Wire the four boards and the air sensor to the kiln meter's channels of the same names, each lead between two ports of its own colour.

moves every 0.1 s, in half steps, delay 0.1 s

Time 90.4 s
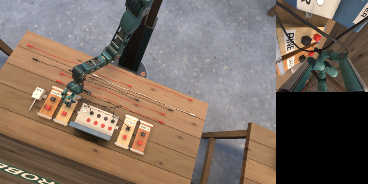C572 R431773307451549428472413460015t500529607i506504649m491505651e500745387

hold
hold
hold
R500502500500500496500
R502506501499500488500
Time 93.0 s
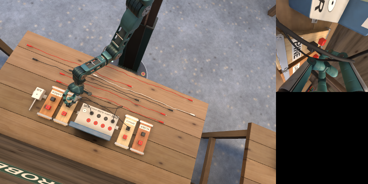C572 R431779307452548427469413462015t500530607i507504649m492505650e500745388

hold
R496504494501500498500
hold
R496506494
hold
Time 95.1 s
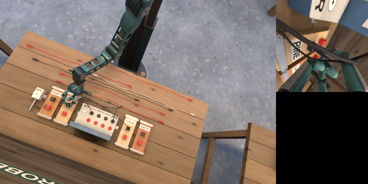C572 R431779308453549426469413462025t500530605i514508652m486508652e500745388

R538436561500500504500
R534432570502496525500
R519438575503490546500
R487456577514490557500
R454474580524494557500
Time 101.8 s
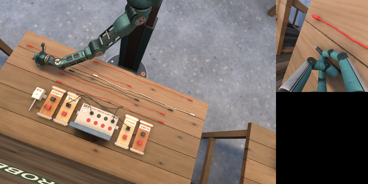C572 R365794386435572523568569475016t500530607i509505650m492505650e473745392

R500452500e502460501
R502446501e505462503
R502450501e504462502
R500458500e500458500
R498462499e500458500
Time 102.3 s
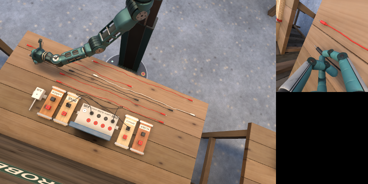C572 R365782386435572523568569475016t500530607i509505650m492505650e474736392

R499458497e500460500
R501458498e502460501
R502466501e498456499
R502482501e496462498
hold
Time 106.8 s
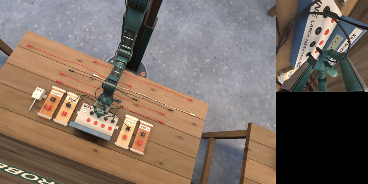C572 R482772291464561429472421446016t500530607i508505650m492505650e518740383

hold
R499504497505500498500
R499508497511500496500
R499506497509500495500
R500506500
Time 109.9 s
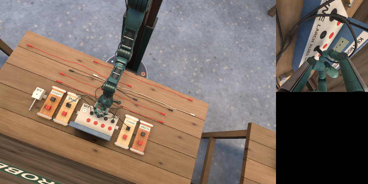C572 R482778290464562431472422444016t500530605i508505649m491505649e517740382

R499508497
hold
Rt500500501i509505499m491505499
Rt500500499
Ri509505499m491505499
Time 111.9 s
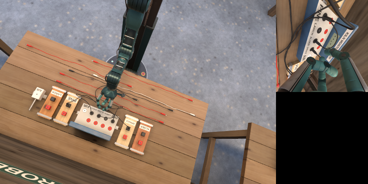C572 R489761303466560427465420451025t500530607i514508653m486508653e521744394

R572474564473520448500
R580496556484520440500
R579510549494518436500
R574516545501516435500
R571516541506516434500
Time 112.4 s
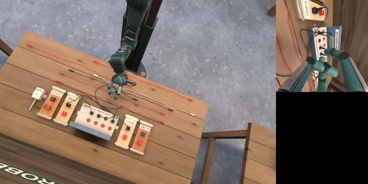C572 R507757317479560423426439472025t500530607i514508653m486508653e526746409

R568520540512516435500
R561524535518514438500
R550534525525512441500
R537544515528512443500
R522552504532514444500
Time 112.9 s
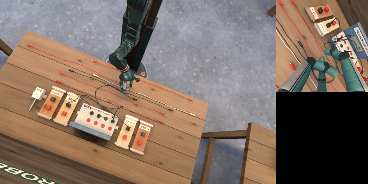C572 R525763327508574433402493481025t500530607i514508653m486508653e529746417

R512554497536514446500
R507554494538512447500
R507552494539512448500
R508552493540512450500
R508550493541510453500
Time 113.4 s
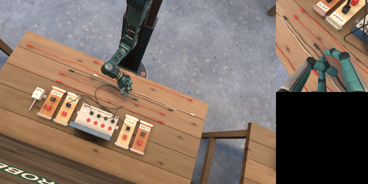C572 R530779328544580459413549503025t500530607i514508653m486508653e523746407

R505542494536508459500
R504534495530506468500
R505530498520504481500
R507526499509502491500
R504516500
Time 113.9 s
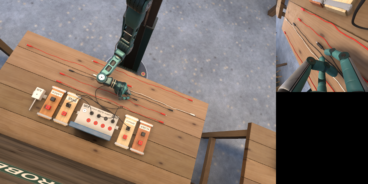C572 R532789327565572476432569523025t500530607i514508653m486508653e518744399

R503506499500500500500
R500500500
hold
R503500499
R517504492502500501500
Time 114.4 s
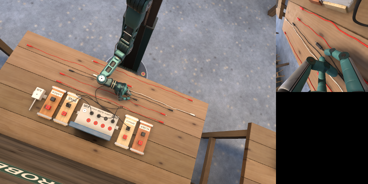C572 R533790327565572476432570523025t500530607i514508653m486508653e518744398

R528508487
R530514487
R521518492
R512520497
R505518498
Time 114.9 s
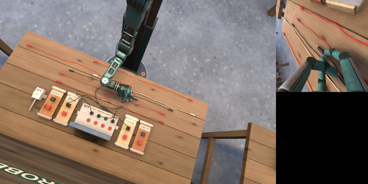C572 R538793324565572477432569524025t500530607i514508653m486508653e519744397

hold
R500508500
Ri502501501m498501501
Ri503502502m497502502
Ri504502503m496502503
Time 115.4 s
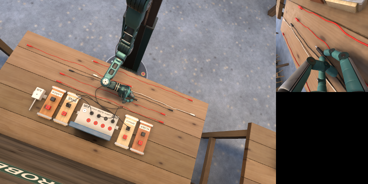C572 R539794324565572477432569524023t500530607i513507652m487507652e518744397

Ri493496500m508495499
Ri482490488m518490488
Rt500500499
Ri488494491m513494490
Ri490495494m511495493
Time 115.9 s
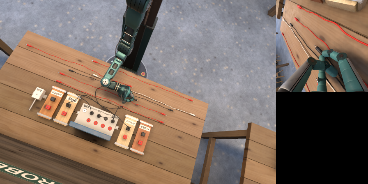C572 R539795324565572477432569524015t500530606i508505650m492504649e518744397

Ri491496495m511495494
Rm511495494
hold
hold
hold
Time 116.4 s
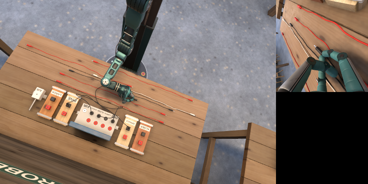C572 R539795324565572477432569524016t500530606i508505650m492505650e518744397

hold
Rt500499498i490494494m510494494
Rt500499499i484491488m516491488
hold
hold
Rt500501501
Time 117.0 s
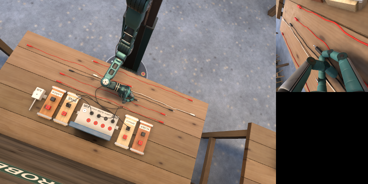C572 R539795324565572477432569524014t500529605i507504649m493504649e518744397

Rm514492490
Ri486492490
hold
hold
hold
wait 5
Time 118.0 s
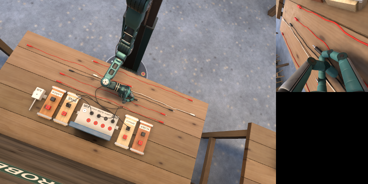C572 R539795324565572477432569524014t500530606i507504649m493504649e518744397

hold
hold
hold
hold
hold
hold
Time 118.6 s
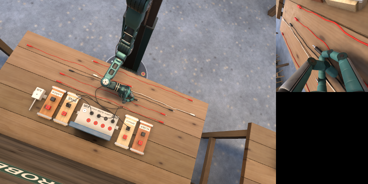C572 R539795324565572477432569524014t500530606i507504649m493504649e518744397

hold
hold
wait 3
Rt500500501i507504501m493504501
Ri509505499m491505499
hold
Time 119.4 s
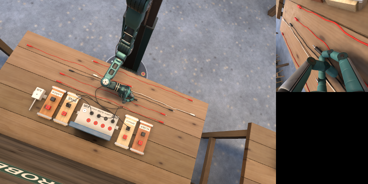C572 R539795324565572477432569524019t500530607i510506648m490506648e518744397

Rt500499499i511506501m489506501
Rt500499498i504503504m496502504
Ri500500504m500500504
Ri494496501m507496501
Ri491495501m509495501
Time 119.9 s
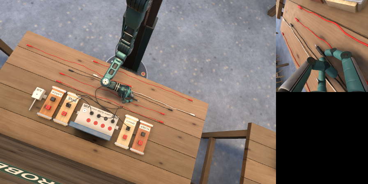C572 R539794324565572477432569524023t500529605i513508650m487508650e518744397

Rt500500501i492495501m508495501
Ri497498502m503499502
R502502501t500501502i503502503m496502503
Ri509505502m491505502
R502502501
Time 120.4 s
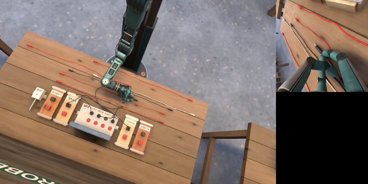C572 R539794324565572477432569524017t500529606i509505652m491505652e518744397

R500490500
R492476503t500499498i506504500m494504500
R472474509
R458482514i499499499m501500499
R469490510i498499500m502499500
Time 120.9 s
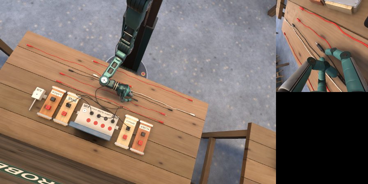C572 R534790326565572477432569524028t500529605i517510652m484510652e518744398

Rt500500501i497498501
R500500500
Rt500501501m501499500
hold
hold
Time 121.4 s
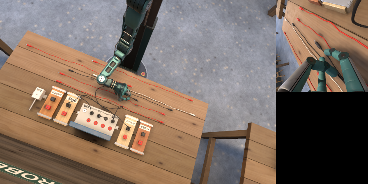C572 R532790326565572477432569524025t500529606i514508653m486508652e517744398

hold
hold
hold
hold
hold
hold
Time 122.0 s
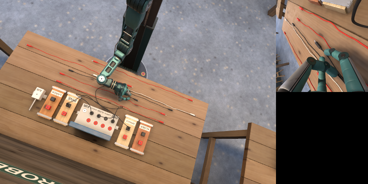C572 R532790326565572477432569524025t500530606i514508653m486508652e517744398

hold
hold
hold
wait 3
R522504495500504500500
R543510489500506500500
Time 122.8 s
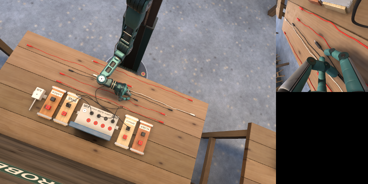C572 R534790326565572476432569525025t500530606i514508653m486508652e518744398

R543516489
R526516492
R513518495
R503518497
R501512498
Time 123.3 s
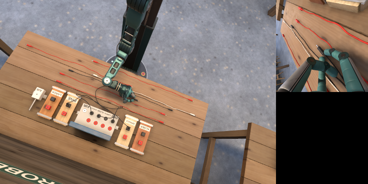C572 R541794324565572475433569526023t500530606i513507652m487508652e520745399

R501508503500500500500i502501500m500500501
R502506501i504502501m498501502
Ri506503502m497502503
Ri493496498m508495499
Ri482490488m518490488
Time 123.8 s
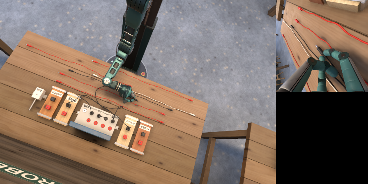C572 R540794324565572475433569525021t500530606i512507651m489506652e520745398

Rt500499499
Ri486493490m513494490
Ri487493491m511495492
Ri488494492m512495492
Rt500500501m512495493
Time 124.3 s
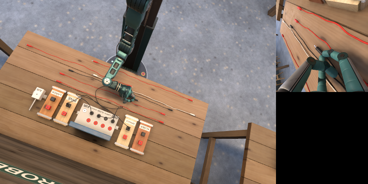C572 R541795324565572475433569526015t500529605i508505649m492504649e520745398

hold
hold
hold
Ri483490487m515491488
Rt500500499m516491488
Rt500500498
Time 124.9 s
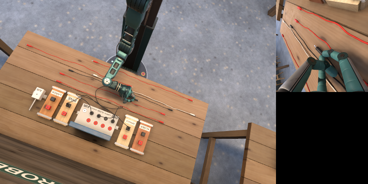C572 R541795324565572475433569526015t500529606i508505649m492504649e520745398

hold
hold
Rt500500501
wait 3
R500484500497500503500
R500468500490498507500
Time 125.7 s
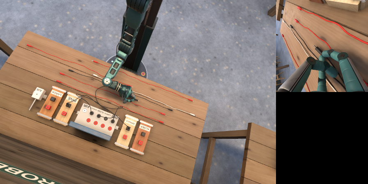C572 R541794324564572474432569525015t500529605i508505649m492504649e520745399

R501458503479494517500
R503456503468492527500
R503450503460490534500
R503444503457488540500
R503440503456486544500
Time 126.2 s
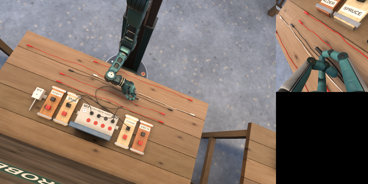C572 R540783324550577459417556504015t500529605i508505649m493504649e524746407

R504440502456486544500
R503438497457484542500
R504440491457484542500
R508442477458480543500
R512448464460478543500
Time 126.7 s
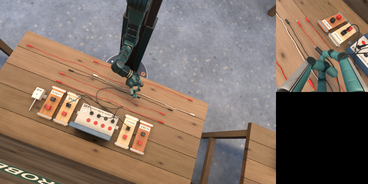C572 R541765321525569432404510474015t500529605i508505649m493504649e528746416

R514456449462476544500
R517464439467474544500
R521468430468472545500
R521474426469472548500
R521476421471472548500
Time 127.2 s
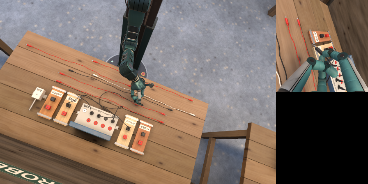C572 R546755304518554418419460457015t500529605i508505649m493504649e527746403

R521474420473472549500
R523472416475474550500
R525472412478474552500
R525472408482474553500
R526474404486472555500
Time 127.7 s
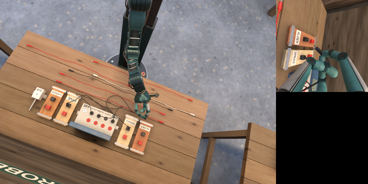C572 R552748281516543411460421454015t500529605i508505649m493504649e530740382

R526490404495472555500
R523516412507474552500
R513556442515478544500
R505590476517482534500
R502602496511490518500
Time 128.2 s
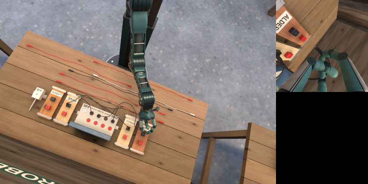C572 R556754263516553417504416447015t500529605i508505649m493504649e536730364

R499590502504498506500
R498568504
R499544502
R499522502
R499508502
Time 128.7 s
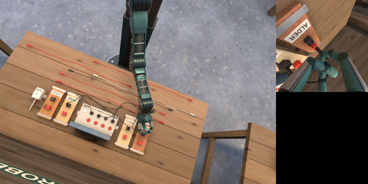C572 R556773263515557419510418444015t500529605i508505649m493504649e537730364

hold
hold
R500504500501500503500
R503508499502500505500
R503508497
R501506498
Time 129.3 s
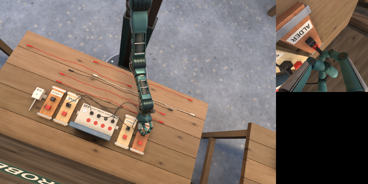C572 R557775263514558420512418443015t500529605i508505649m493504649e538729364

R500506500
R499508502
R499510502
R500512500
hold
